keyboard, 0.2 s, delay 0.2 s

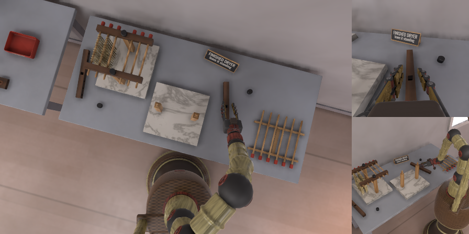R 300 1344 161, 1 61 79, 100 0 -1, 43. Base. Camera 1412, 0 100 7, 100 0 0

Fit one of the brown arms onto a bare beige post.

> f11
